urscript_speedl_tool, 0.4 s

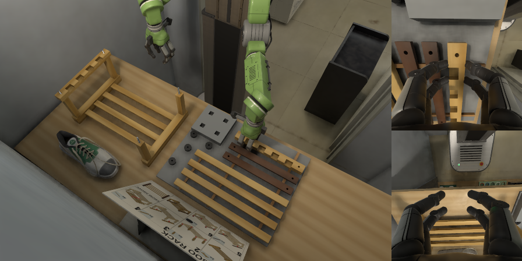R -186 879 867, 0 100 0, 83 0 -56, 42, tips 18 -29 147, 18 29 147, -18 29 147, -18 -28 147. L 168 986 508, 1 100 1, 56 -1 83, 26, tips 18 20 146, 18 -21 146, -18 -21 146, -18 21 145. Base. Camera 1024, -4 87 49, 100 4 0

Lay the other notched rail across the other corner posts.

speedl(in_tool([0.000, 0.000, 0.000, 0.00, 0.00, 0.00]), a=5) # right
rq_move(170) # right
set_thumb([0.000, 0.000, 0.000]) # right
set_index([0.000, 0.000, 0.000]) # right
set_middle([0.000, 0.000, 0.000]) # right
set_ring([0.000, 0.000, 0.000]) # right
speedl(in_tool([0.001, 0.000, -0.109, 0.00, 0.00, 0.00]), a=5) # left
rq_move(233) # left
set_thumb([0.000, 0.000, 0.000]) # left
set_index([0.000, 0.000, 0.000]) # left
set_middle([0.000, 0.002, 0.000]) # left
set_ring([0.000, 0.000, 0.000]) # left
set_base([0.000, 0.000, 0.000])
